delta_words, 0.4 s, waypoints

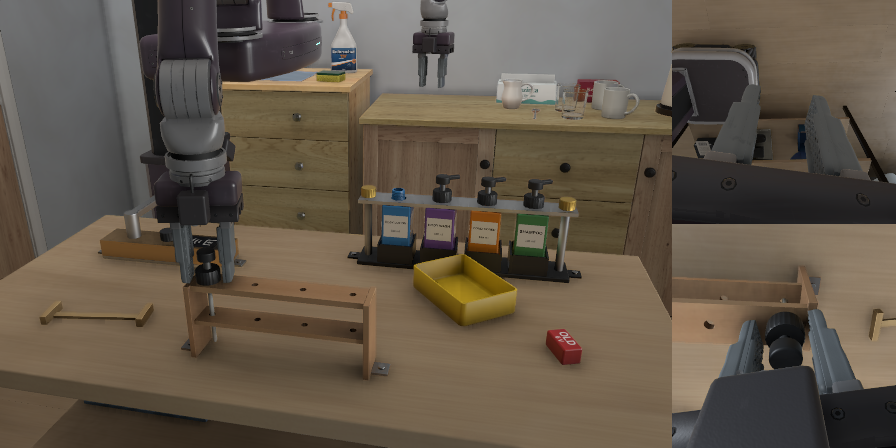R -166 335 680, 0 100 0, -100 0 0, 40. L 244 250 1582, 0 100 0, 90 0 -43, 39. Base. Camera 453, -1 38 93, 100 2 0

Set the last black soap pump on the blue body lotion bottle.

R up 1 tipaway 0 close 16 L right 0 tipaway 0 B500500500
